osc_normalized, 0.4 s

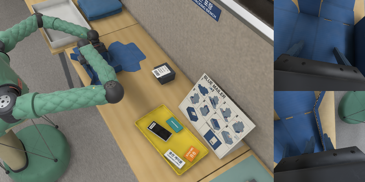R 601 38 79, 2 0 -100, -100 -4 -2, 31. L 728 89 18, 1 -65 -76, -100 -2 0, 99. Base. Camera 285 -1200 1421, 30 53 -79, 87 -49 1

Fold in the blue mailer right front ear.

[-0.153, -0.122, 0.002, 0.002, 0.011, 0.000, 0.45, 0.000, 0.000, 0.000, 0.000, 0.000, 0.000, -0.82, 0.000, 0.000, 0.000]
